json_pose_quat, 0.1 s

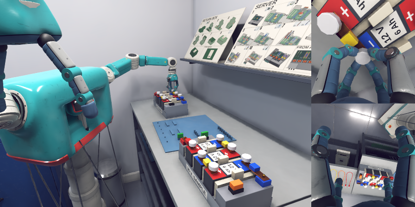R 388 -418 1275, -1 0 -100, 0 100 0, 126, tips 0 -73 123, 72 0 123, 0 72 123, -72 0 123. L 342 729 987, 1 1 -100, -80 -60 -1, 19, tips 0 19 122, 19 0 122, 0 -14 122, -13 0 122. Base. Camera 587 -578 1341, -27 91 -32, 96 26 -7
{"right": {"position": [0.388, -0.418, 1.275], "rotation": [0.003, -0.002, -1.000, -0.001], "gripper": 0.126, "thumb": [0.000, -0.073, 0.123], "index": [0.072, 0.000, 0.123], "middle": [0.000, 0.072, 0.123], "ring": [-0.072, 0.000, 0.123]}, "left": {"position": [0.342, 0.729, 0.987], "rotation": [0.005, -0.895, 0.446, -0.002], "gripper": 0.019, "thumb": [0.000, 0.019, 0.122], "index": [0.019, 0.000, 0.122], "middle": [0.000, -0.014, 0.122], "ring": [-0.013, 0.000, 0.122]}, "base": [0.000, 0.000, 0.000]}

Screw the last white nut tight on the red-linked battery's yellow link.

{"left": {"position": [0.340, 0.724, 0.988], "rotation": [0.002, -0.897, 0.442, 0.001], "gripper": 0.005, "thumb": [0.000, 0.011, 0.118], "index": [0.008, 0.001, 0.116], "middle": [0.001, -0.003, 0.115], "ring": [-0.002, 0.001, 0.116]}}
